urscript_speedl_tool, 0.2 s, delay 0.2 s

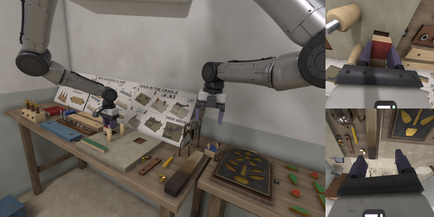R 189 226 609, 0 100 0, 96 0 -28, 72. L -266 390 854, 0 100 0, -85 0 53, 39. Base. Camera 467, 2 31 95, 100 -6 0

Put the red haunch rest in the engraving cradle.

speedl(in_tool([0.000, 0.000, 0.000, 0.00, 0.00, 0.00]), a=5) # right
rq_move(60) # right
speedl(in_tool([0.002, 0.004, 0.045, -0.01, -0.02, 0.00]), a=5) # left
rq_move(255) # left
set_base([0.000, 0.000, 0.00])
